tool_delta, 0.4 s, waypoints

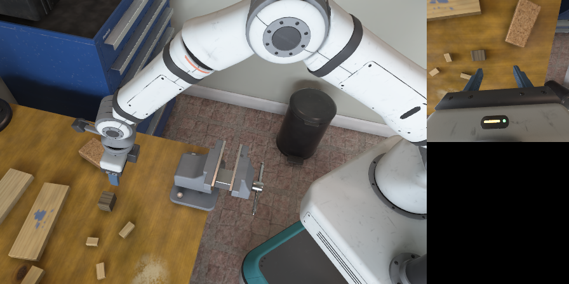R -202 710 421, -16 98 7, 17 -5 98, 68. Camera 823, 4 81 58, 100 -5 0

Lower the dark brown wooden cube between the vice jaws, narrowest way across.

R534444535505481504500
